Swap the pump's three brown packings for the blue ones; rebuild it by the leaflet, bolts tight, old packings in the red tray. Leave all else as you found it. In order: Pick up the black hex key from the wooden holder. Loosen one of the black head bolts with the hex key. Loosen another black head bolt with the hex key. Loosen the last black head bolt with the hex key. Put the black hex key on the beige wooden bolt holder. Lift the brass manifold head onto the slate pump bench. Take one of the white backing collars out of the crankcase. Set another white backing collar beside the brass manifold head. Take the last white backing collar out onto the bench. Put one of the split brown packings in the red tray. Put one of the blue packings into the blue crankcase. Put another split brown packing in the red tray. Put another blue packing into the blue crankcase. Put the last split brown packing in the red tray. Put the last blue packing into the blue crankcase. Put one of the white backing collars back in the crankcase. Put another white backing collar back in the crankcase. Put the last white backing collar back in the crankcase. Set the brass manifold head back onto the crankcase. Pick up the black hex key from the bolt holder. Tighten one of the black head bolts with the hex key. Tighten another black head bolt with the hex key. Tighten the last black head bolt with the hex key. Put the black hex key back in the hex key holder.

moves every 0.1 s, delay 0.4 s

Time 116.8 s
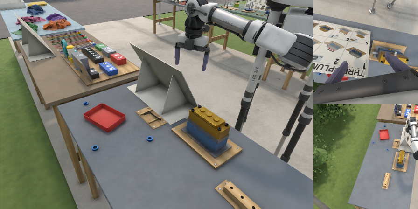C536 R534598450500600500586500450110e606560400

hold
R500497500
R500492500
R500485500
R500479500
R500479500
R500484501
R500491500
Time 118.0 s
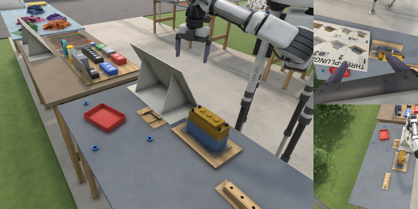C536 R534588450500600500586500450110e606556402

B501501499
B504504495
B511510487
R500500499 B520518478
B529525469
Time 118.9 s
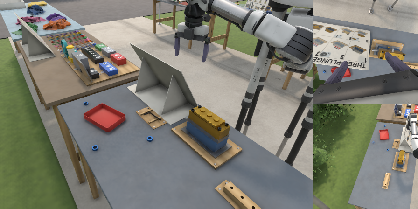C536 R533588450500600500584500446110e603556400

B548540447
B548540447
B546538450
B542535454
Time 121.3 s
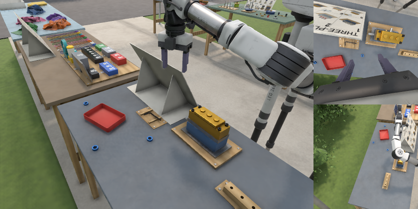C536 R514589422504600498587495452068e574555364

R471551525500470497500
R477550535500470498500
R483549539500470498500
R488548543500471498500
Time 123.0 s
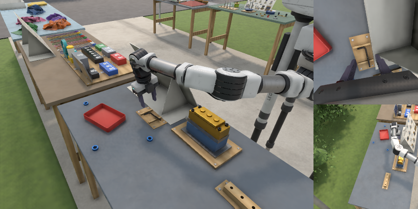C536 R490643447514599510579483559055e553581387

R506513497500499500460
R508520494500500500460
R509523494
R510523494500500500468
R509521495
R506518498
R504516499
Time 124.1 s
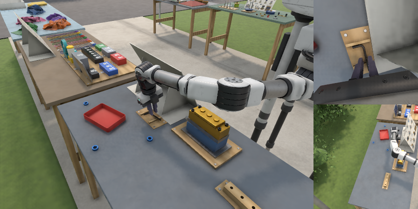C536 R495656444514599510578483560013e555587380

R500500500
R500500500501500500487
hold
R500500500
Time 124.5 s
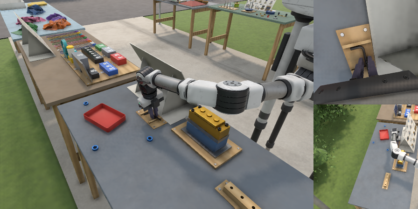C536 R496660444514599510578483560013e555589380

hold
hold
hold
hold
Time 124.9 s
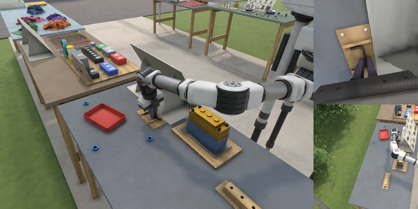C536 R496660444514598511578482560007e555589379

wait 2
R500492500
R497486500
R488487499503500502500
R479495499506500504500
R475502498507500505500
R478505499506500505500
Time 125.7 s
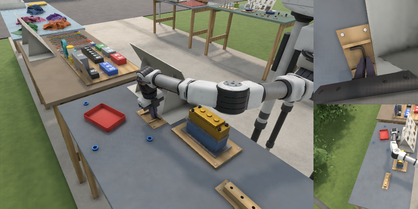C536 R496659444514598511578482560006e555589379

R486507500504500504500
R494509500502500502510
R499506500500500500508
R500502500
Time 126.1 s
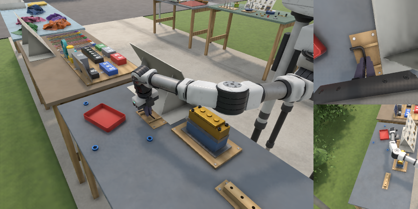C536 R488657444509598518579482558006e555589380

hold
hold
hold
R500500500499500501500
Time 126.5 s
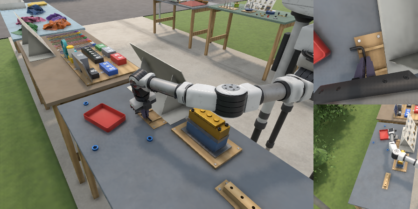C536 R485660444507598520580482558006e554592380

R500501499494501502500
R500501499489501504500
R500501500486501505500
R500501500487501505500
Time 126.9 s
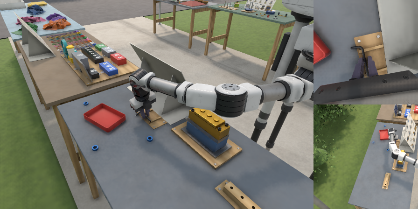C536 R485659444507598520580482558014e554592380

R500500499492500503500
hold
R499500499499500500500
hold
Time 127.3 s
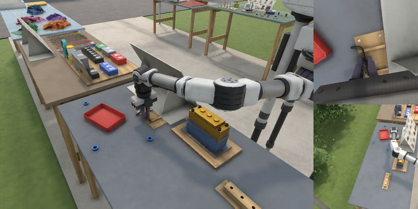C536 R485660444502600505581495558014e553588383

R500500501
hold
R500500500
hold
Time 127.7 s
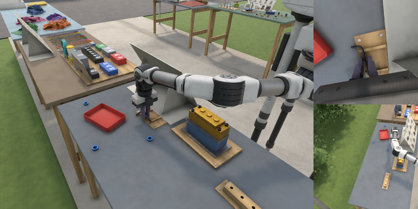C536 R485660443500600500581500559014e553586385

hold
R499500499500502500500
R498500499500504500486
hold
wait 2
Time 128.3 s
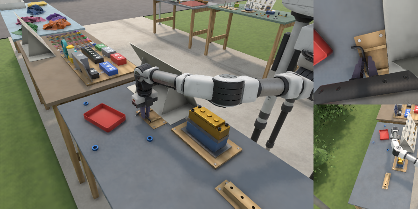C536 R485660444500600500581500558014e553586386

hold
hold
hold
hold
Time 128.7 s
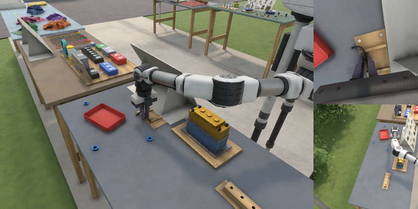C536 R485660443500600500583500556007e553587386

R500493500
R501486499
R502479494502499498500
R506476486504497495500
R516471477506494491500
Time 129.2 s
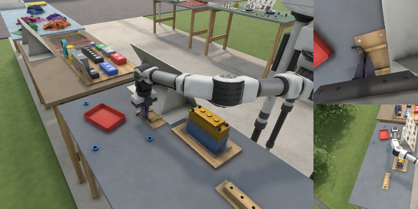C536 R485660443500600500583500556005e553587386

R529468470508493489500
R540467466510492487500
R546468464511491486500
R550469465511491486500
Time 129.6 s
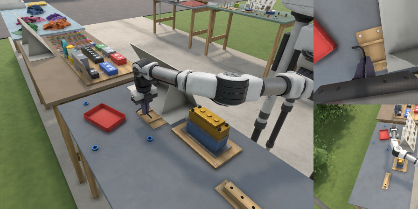C536 R486651440504600504582495558005e554584383

R551471467511491487500
R552472468512491487500e542497453
R553474468513491487500
R554474468513491487500
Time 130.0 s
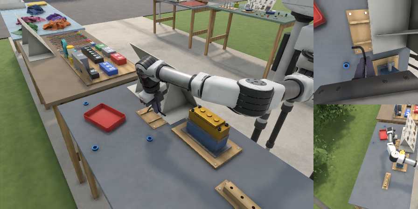C536 R502638426519596519571473565005e563580366

R555475469514491488500
R555476470514491488500
R556478470514491489500
R557479471515492489500
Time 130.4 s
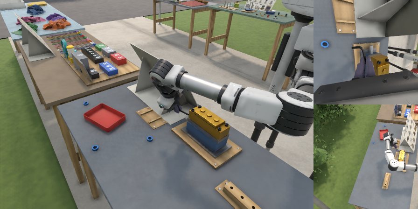C536 R523627413531588537557452566005e580578347

R557481473515492490500
R556485476515492491500e566515482
R553489480514492492500e564516488
R545497488512493493500
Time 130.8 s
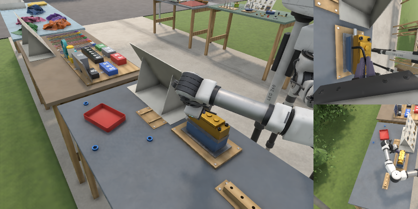C536 R546618401536574557540432562005e602582331

R533505496509495495500
R519511500505498497500
R508513502
R502509501501500499500
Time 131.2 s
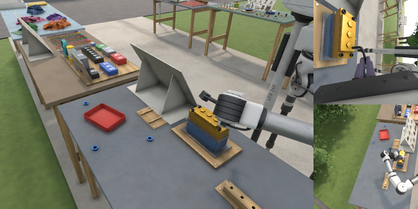C536 R567612392536557574525418551005e629588323

hold
hold
hold
hold
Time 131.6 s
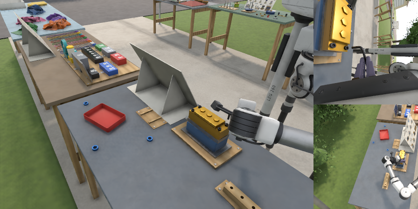C536 R574616392536550579521414546005e640595323

R498501501498500494500
R496502502496500487500
R494503503493500478500
R493503503492500473500
R493502503493500476500
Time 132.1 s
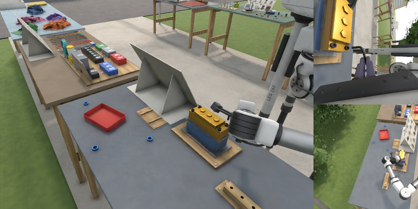C536 R574617392536550579520413546005e640596323

R495502502495500483500
R498503501497500491500
R500505501
R499504501500500500500
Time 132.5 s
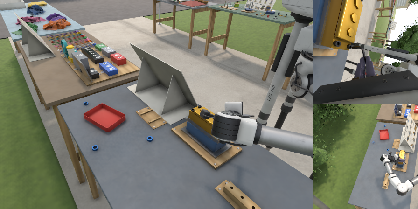C536 R572618393551543575493416553005e630590323

R499504500501500503500
R503506499505500512500
R507509497509500522500
R508512497512500527500
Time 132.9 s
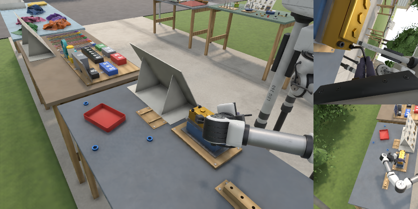C536 R571619394555539574484419556005e624588324

R508512497511500525500e533530499
R505509498507500517500e523517500
Re510505500
hold
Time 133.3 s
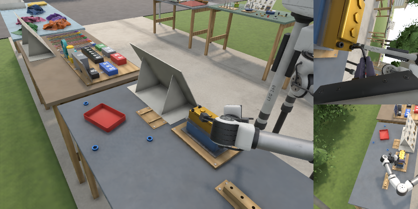C536 R573621393547543577501413549005e630593323

hold
hold
R500501500
R500501500500500500511
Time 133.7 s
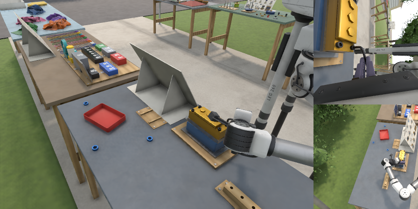C536 R574623392538545581518411541005e639600323

hold
hold
R500501500500500499500
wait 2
R500500499
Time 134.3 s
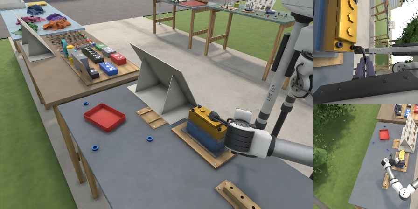C536 R574623392538545581518411541005e639601323

R497497494
R495495490499500501500
R494496490493500504500
R495500494486500507484
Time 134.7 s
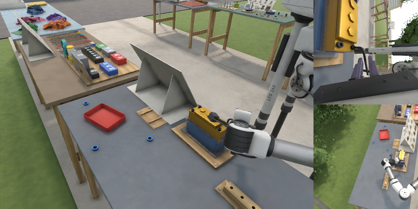C536 R574624392538544581518410541016e639601323

R496502496478500510500
R496503496473500513500
R495503495471500515500
R494503496470501515500
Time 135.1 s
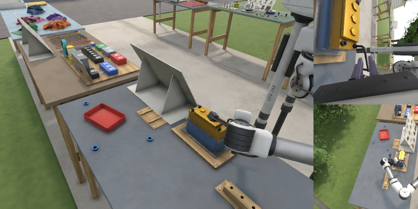C536 R572622389537551578521414546016e638599323

R494504496470501514500
R495504496471500514500
R496504496473500514500
R496503496475500513500e497472508
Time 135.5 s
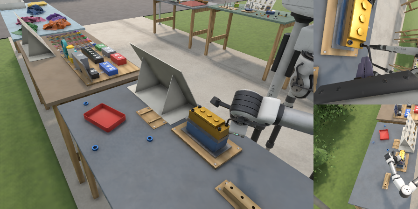C536 R571624387525581553534441573000e640585323

R496502497480500510500e493489502
R497502498487500507500e493497501
R499502499494500503500
R500500499498500501500
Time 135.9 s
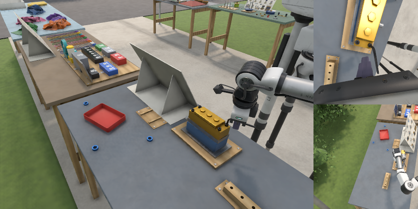C536 R569625386508598516542482589000e640568327

hold
hold
hold
R508500502500502500500
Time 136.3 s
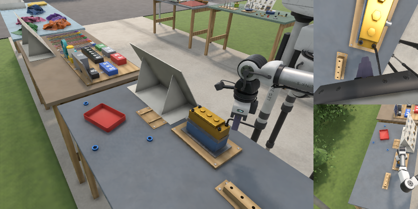C536 R568626385500600500543500591000e638565328

R517500507500504500500
R521500517500505500500
R518500527500506500500
R505500536500508500500e469494504
R490500540500510500500e445506502
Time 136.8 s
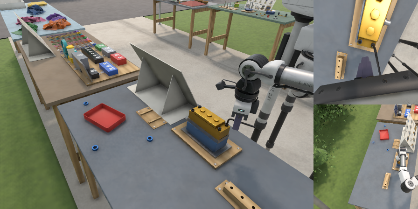C536 R570626385500600500544500590000e638565328

R471500531500511499500e437510504
R458501516500512499500e447509506
R457500493500513500500e472508504
R466499476501513501500e496513497
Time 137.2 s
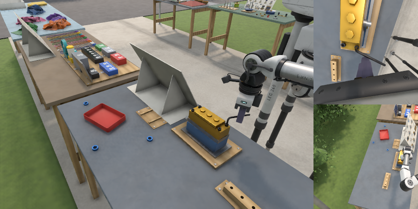C536 R574625397499600500553501585000e636563328

R487499463501512501500e521516490
R508500461500512500500e538509489
R528500472499513500500e546503491
R538499490500513500500
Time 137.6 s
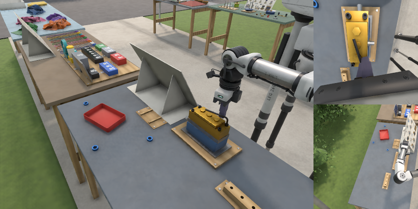C536 R559626400500600499566500575000e615567330

R536499514500513500500
R525500530500512500500
R503500538500512500500
R483500535500512500500
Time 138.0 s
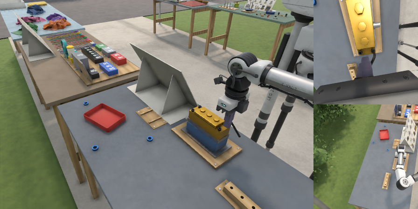C536 R564625388500600500579500562000e627571327

R466500520500513499500
R461500500500513499500
R469500478500512500500
R484500464500512501500
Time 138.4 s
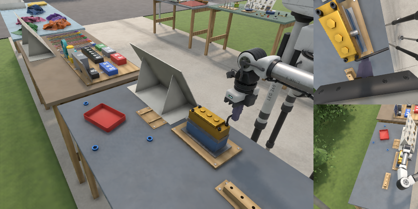C536 R570625399499600500588501547000e628570327

R507500462501512501500
R526499469500513500500
R537500490500513500500
R538500511499513500500
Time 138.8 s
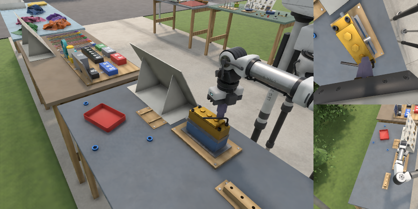C536 R557625397500600500595500531000e615571329

R524500530500512500500
R506500539500512499500
R483500535500513499500
R468500522500513500500
